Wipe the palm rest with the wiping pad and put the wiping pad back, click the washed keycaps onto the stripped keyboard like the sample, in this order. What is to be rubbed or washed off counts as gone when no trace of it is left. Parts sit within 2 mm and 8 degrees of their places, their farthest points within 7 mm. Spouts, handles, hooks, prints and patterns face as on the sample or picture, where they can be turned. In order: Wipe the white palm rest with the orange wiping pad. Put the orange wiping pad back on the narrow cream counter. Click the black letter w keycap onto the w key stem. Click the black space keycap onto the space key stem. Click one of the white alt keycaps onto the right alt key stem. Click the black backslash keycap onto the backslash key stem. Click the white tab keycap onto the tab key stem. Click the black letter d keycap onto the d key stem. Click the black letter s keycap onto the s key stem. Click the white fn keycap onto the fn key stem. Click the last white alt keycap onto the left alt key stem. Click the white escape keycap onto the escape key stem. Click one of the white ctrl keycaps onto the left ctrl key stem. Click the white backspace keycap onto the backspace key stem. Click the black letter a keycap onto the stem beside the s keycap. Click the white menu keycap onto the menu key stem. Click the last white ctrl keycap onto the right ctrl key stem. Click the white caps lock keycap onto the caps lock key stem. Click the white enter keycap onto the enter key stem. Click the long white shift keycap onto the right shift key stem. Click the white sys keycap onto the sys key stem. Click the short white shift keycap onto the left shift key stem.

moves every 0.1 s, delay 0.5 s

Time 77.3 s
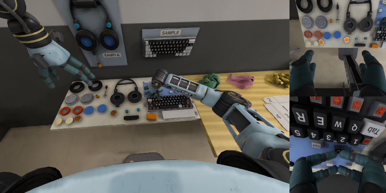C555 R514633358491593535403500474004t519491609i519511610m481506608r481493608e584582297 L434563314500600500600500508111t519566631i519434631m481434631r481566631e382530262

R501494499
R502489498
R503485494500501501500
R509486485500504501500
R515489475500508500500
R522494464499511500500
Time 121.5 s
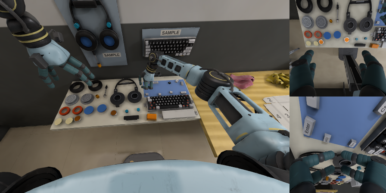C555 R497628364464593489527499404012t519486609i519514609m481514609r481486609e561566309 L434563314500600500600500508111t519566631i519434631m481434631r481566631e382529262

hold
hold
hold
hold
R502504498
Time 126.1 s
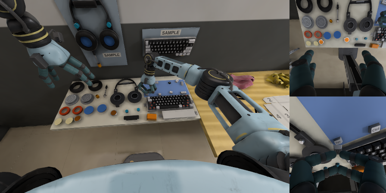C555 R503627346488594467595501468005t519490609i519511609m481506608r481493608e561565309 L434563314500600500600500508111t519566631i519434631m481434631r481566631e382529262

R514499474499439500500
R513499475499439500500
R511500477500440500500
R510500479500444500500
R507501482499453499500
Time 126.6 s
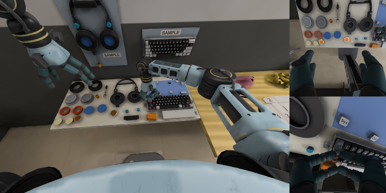C555 R510627333521594471581500559005t519490609i519511609m481506608r481493608e564563309 L434563314500600500600500508111t519566631i519434631m481434631r481566631e382529262

R505502487499465499500
R503502491499478499500
R502502495500489500500
R501504498
R501506499
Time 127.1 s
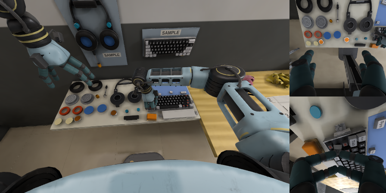C555 R514627325534594494519500598005t519490609i519511609m481506608r481493608e568560310 L434563314500600500600500508111t519566631i519434631m481434631r481566631e382529262

R501508499
R501508499i500496497
Rt500501500i500499499m500499500r500501500
Rt500499500i500501500m500501500r500499500
Rt500496500i500503500m500503500r500497500
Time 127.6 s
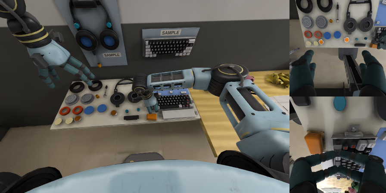C555 R515628323536593502493500600005t519490609i519511609m481506608r481493608e569559310 L434563314500600500600500508111t519566631i519434631m481434631r481566631e382529262

hold
Rt500498500i500501500m500504500r500496500
R501499499m500504501
R501496499t500501500r500497501
R502493499
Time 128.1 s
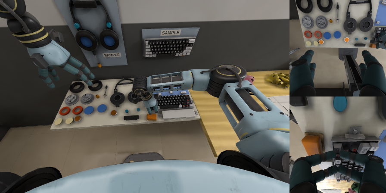C555 R515631323536593502493500600007t519489609i519512609m481507608r481492608e569560310 L434563314500600500600500508111t519566631i519434631m481434631r481566631e382529262

R502493499
Rt500505500i500495500m500495501r500504501
Rm500495500
Rt500505500i500495500m500495500r500505500
Rt500505500i500495500m500495500r500505500
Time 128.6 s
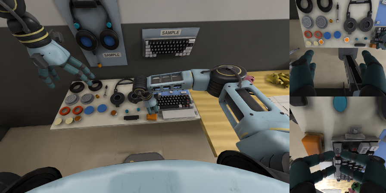C555 R515630323536593502493500600009t519487609i519513609m481512609r481488609e569560310 L434563314500600500600500508111t519566631i519434631m481434631r481566631e382529262

Rt500501499i500499499m500498499r500502499
R501502499t500503498i500496497m500496497r500504497
R501506499i500497498m500497498r500503498
R501509499t500502499
R502511499
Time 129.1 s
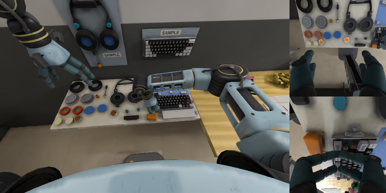C555 R516629323536593502493500600000t519493609i519508609m481507609r481492609e569559310 L434563314500600500600500508111t519566631i519434631m481434631r481566631e382529262

R503511499
R504514499t500502499i500496498m500496497r500504497
R504514500
Ri500496500
R503511500
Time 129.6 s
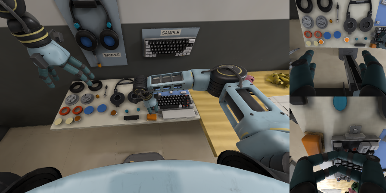C555 R515631323536593502493500600000t519494608i519506608m481506609r481493609e569560310 L434563314500600500600500508111t519566631i519434631m481434631r481566631e382530262

hold
hold
hold
R503507500
R503503500
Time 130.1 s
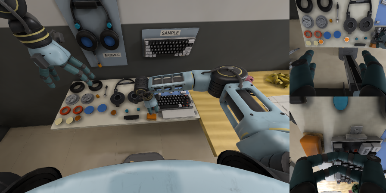C555 R516632324534594503493499600000t518495605i519506605m481506609r481494609e570561310 L434563315500600500600500508111t519566631i519434631m481434631r481566631e382530264

R503495500
R506488502500502498500t500502502m500496498
R513486507500509499500t500501501i500499501m500498498r500502498
R522487514500517500500t500497501i500503501m500503500r500498500
R535493524500528501500t500494500i500505500m500506500r500495500
R545497533500537502500t500494500i500506500m500506500r500494500
R552500541501544502500t500495500i500506500m500506500r500494500
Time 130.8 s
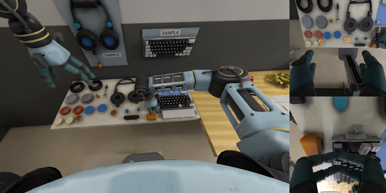C555 R516631324534594502493500600000t519494607i519506607m481506609r481494609e571560310 L434563315500600500600500508111t519566631i519434631m481434631r481566631e383529263

R556501544501547503500
R557501545502549502500
R556500546503549502500
R555500547503549502500t500499500
R554500547504549502500
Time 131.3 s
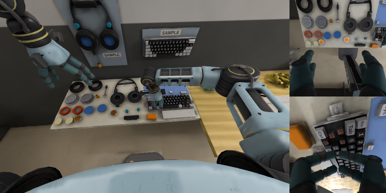C555 R526628330533594493520500598005t519489609i519510609m481510609r481490609e578559308 L434563314500600500600500508111t519566631i519434631m481434631r481566631e382529262

R553501548508549502500
R552502548512548503500
R547504545516544504500
R541506540517539504500
R530509529515528503500
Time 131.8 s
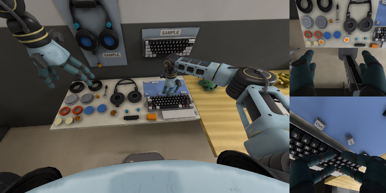C555 R549628351516596475582501557012t519486609i519514609m481514609r481486609e586560304 L434563314500600500600500508111t519566631i519434631m481434631r481566631e382529262

R519512518510517502500
R509511509506508501500
R503508504
hold
hold
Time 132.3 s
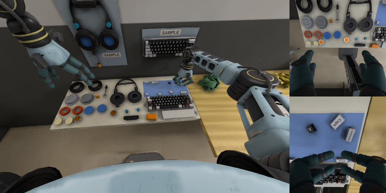C555 R568630369497599487600502498012t519486609i519514609m481514609r481486609e589561303 L434563314500600500600500508111t519566631i519434631m481434631r481566631e382529262

hold
hold
R499505498
R499509498501501500500
R499512499
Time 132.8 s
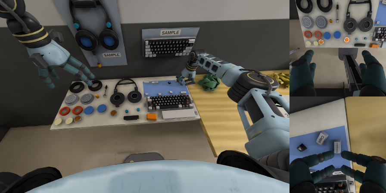C555 R572633373495600494599504487012t519486609i519514609m481514609r481486609e589563303 L434563314500600500600500508111t519566631i519434631m481434631r481566631e382529262

R499511499
R499508499
hold
hold
Rt500505500i500495500m500495500r500505500
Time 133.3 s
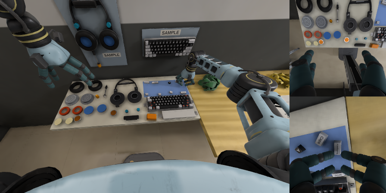C555 R571635373495600494599504487012t519486609i519514609m481514609r481486609e589563303 L434563314500600500600500508111t519566631i519434631m481434631r481566631e382529262

hold
Rt500505500i500495500r500505500
Rt500499500i500501500m500495500r500505500
Rt500499500i500501500m500495500r500505500
Rr500505500
